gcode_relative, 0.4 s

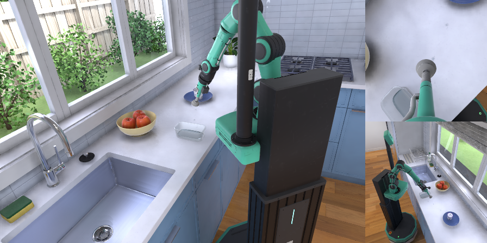R 493 160 1038, 46 17 -87, 5 -99 -16, 40. Camera -718 571 1632, 85 -23 -48, -31 -95 -9

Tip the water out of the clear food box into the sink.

G91 G1 X-80.2 Y35.8 Z-11.7 A-1.4 B3.3 C9.0 S40.0
